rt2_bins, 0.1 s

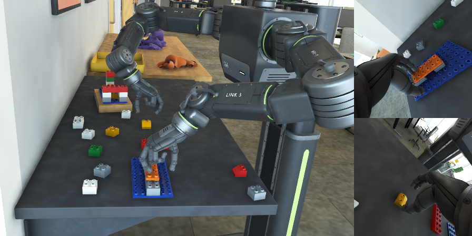R 356 -169 63, 0 0 -100, -99 17 0, 51, tips 13 7 105, 20 71 105, 5 72 105, -9 34 55, -19 34 49. L 409 225 56, 0 0 -100, -99 14 0, 42, tips 13 -7 105, 20 -62 106, 5 -61 106, -8 -34 55, -18 -33 50. Base. Camera 606 955 465, -29 -89 -35, -96 28 7

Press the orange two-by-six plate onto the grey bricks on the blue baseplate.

0 128 128 128 128 128 128 92 128 128 128 128 128 128 128 128 128 128 128 128 128 128 128 128 128 126 128 128 128 163 128 126 128 128 130 128 128 130 128 128 128 128 128 128 128 128 128 128
